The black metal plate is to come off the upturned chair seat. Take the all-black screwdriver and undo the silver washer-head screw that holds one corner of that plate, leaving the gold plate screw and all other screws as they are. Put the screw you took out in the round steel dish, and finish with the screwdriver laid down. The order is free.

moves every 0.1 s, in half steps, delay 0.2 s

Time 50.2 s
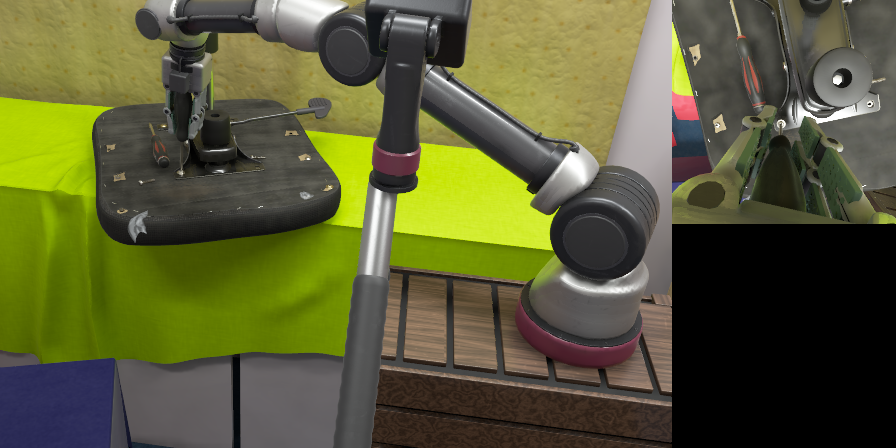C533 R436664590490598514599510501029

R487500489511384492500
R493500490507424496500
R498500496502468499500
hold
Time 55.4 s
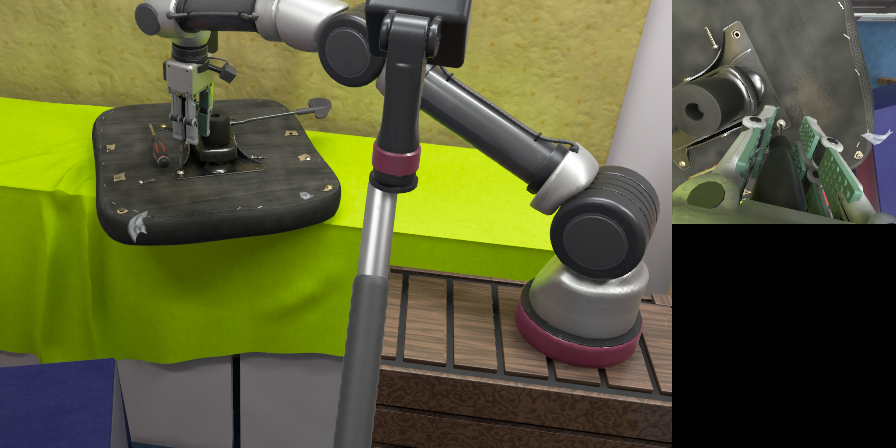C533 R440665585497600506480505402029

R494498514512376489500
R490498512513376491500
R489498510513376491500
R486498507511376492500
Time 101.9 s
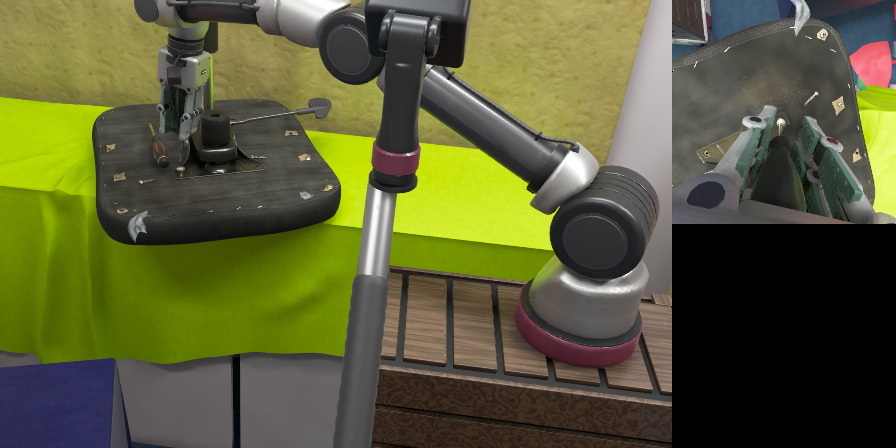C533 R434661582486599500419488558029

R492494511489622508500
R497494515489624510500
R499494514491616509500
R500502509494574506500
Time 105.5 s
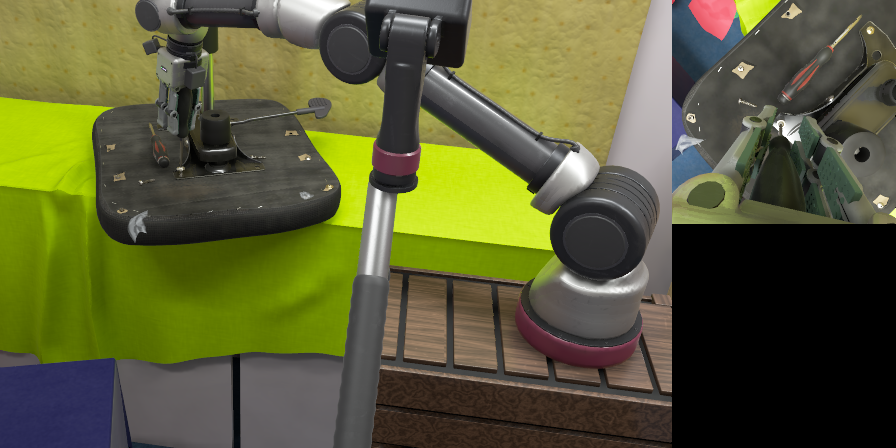C533 R433662588484598512570503571028

R503488496501500502500
R507478496
R517464493500502504500
R530460489499502507500
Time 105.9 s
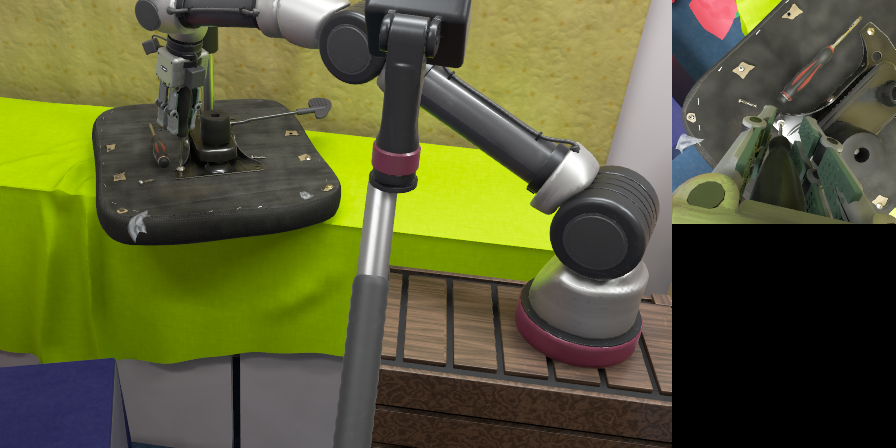C533 R433660588484598512570503571028

R551458485500506518500
R570464483502512530500
R587468481506516537500
R593476478509520538500
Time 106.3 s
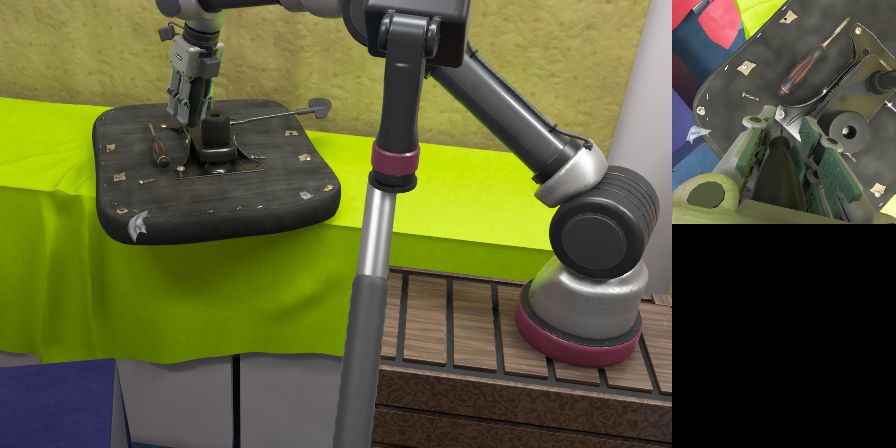C533 R442654586472595513572512568028

R592486476511522537500
R585492478514522535500
R574498481515518528500
R561500486516514521500
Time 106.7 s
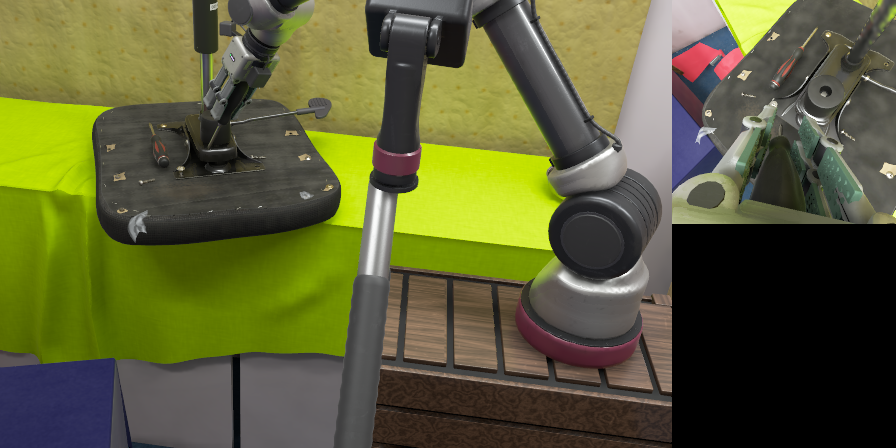C533 R460651582450582527576528559028

R547502491514512518500
R538502491512510514500
R533504494513508511500
R532504497515508510500
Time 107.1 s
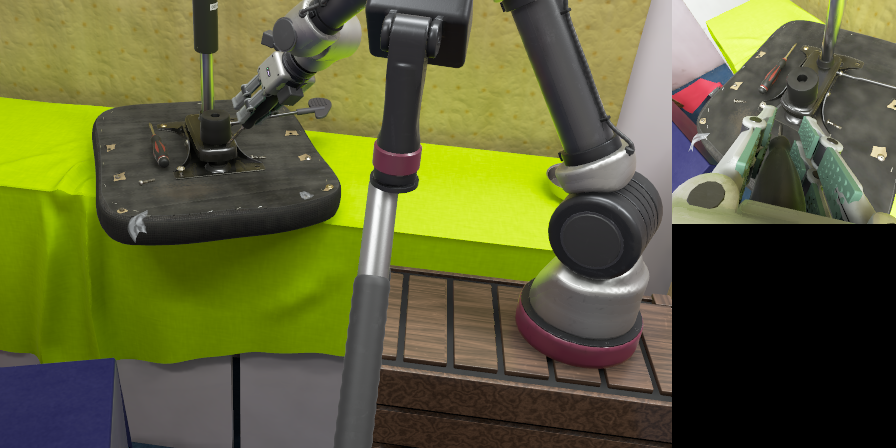C533 R471652580442571539577533554028

R535506497515510512500
R538510498517512516500
R541516501523516517500
R543522504528520519500
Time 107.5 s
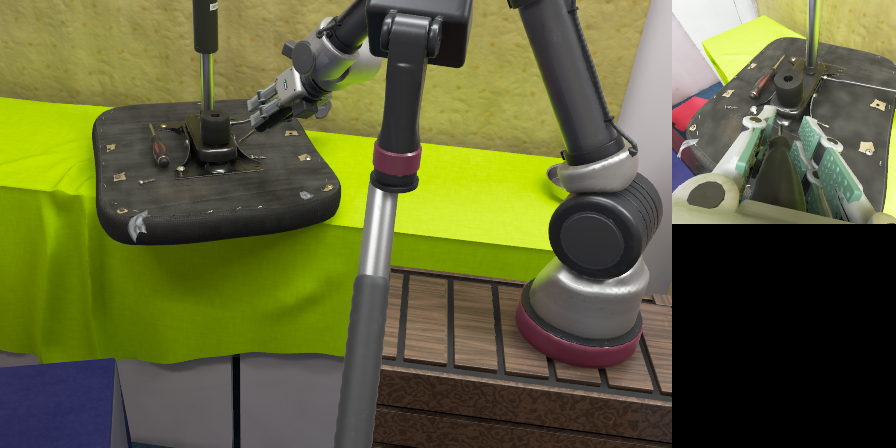C533 R478654580439561551578534553028

R542530507534524521500
R537536510537524519500
R531544511540522515500
R524548512542522512500
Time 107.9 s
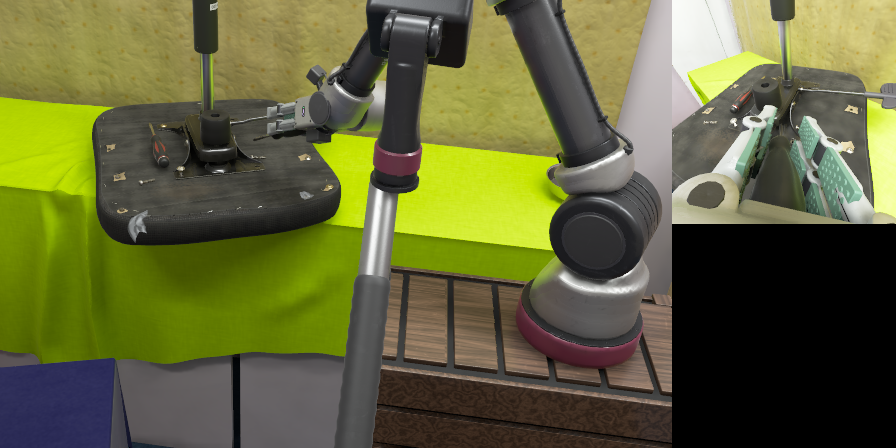C533 R486660582441539571581534548028

R518556513544520511500
R513560511543518509500
R511558508534514505500
R506552508522510502500
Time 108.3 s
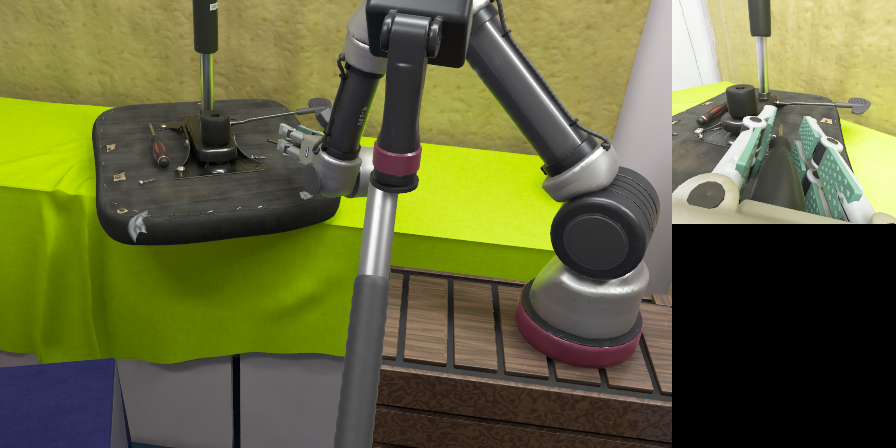C533 R490672585450511586585526546028

R504542507512506501500
R503534505504504498500
R503516501
R502504499
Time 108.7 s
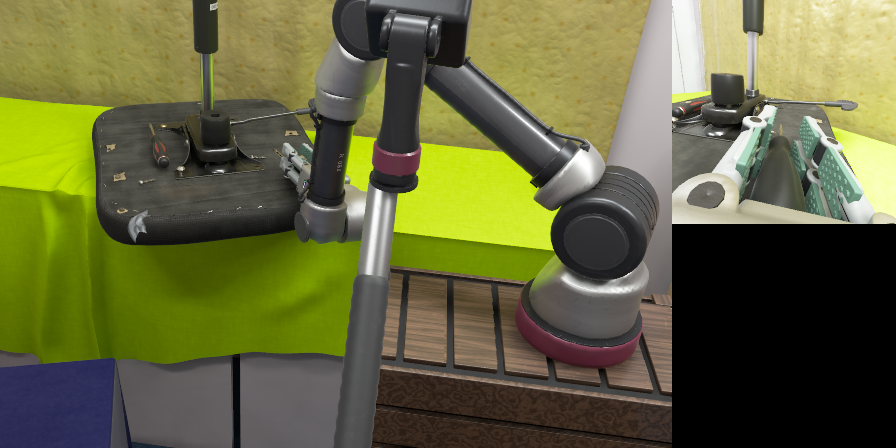C533 R491682587455502589587522544028

hold
hold
hold
R502500499
R502506499
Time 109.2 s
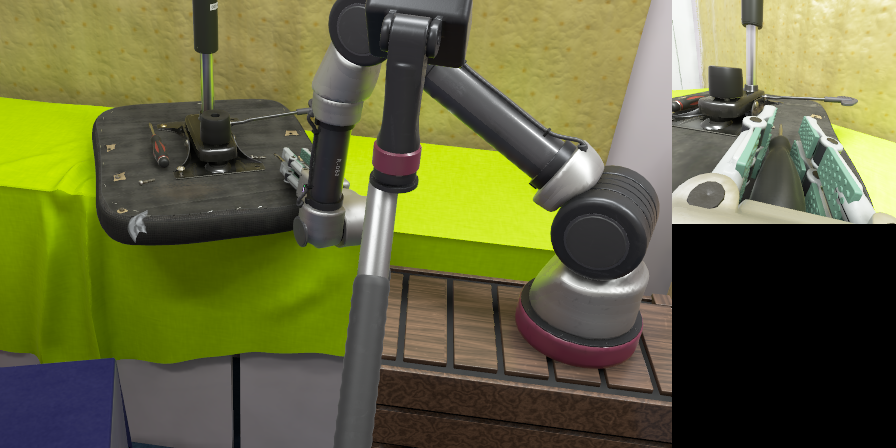C533 R491683587455503589587522543028

R501508497
R501508497
R501508497
R502508499
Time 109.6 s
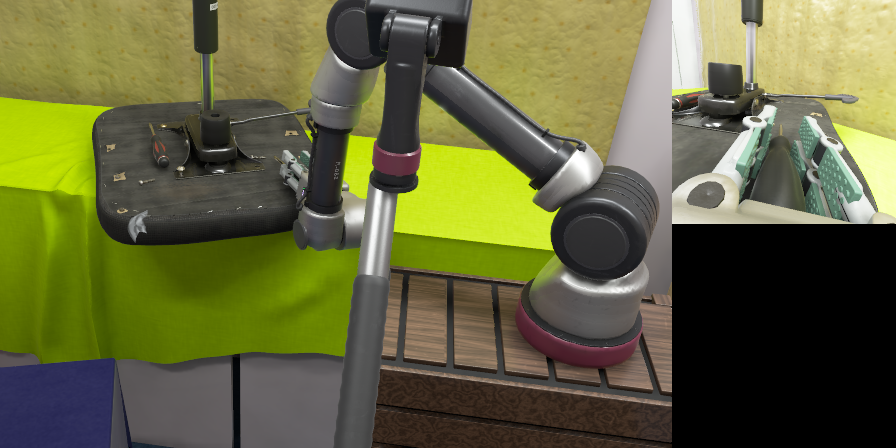C533 R491685587455503589587522543028

R502508499
R502510499
R502496499
hold
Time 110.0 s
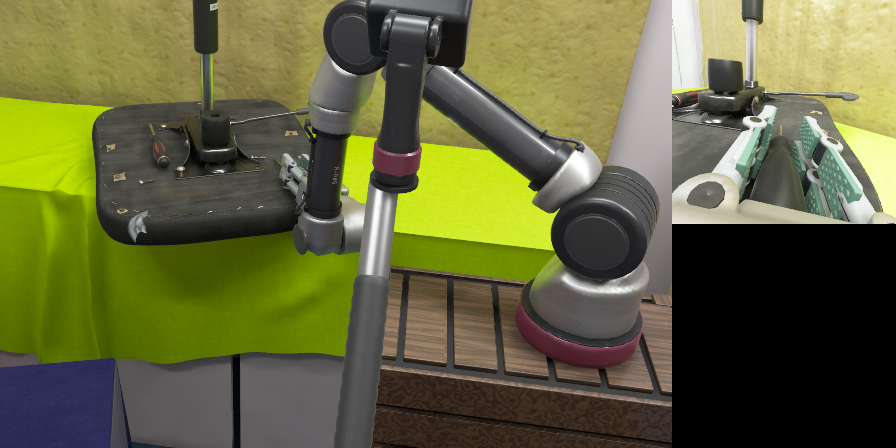C533 R491686587455501589587522544029

hold
hold
hold
hold
